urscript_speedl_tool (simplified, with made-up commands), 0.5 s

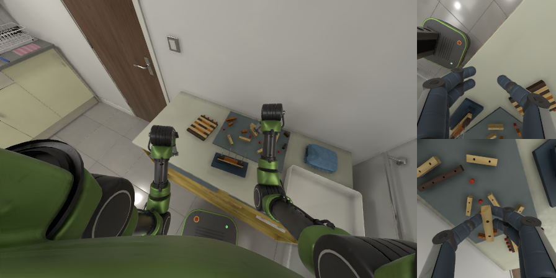R 293 641 480, -10 98 15, -79 1 -61, 12, tips 0 -14 145, 12 15 147, -12 16 146. L -182 645 358, 0 100 0, -19 0 98, 35, tips 0 27 146, 12 -25 147, -12 -26 147. Base. Camera 800, 0 84 54, 100 0 0

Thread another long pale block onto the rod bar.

right: speedl(in_tool([0.049, 0.225, -0.098, -0.10, 0.01, -0.62]), a=5)
right: rq_move(255)
right: set_thumb([0.000, 0.000, 0.000])
right: set_index([0.000, 0.000, 0.000])
right: set_middle([0.000, 0.000, 0.000])
left: speedl(in_tool([0.000, 0.000, 0.000, 0.00, 0.00, 0.00]), a=5)
left: rq_move(183)
left: set_thumb([0.000, 0.000, 0.000])
left: set_index([0.000, 0.000, 0.000])
left: set_middle([0.000, 0.000, 0.000])
set_base([0.000, 0.000, 0.000])
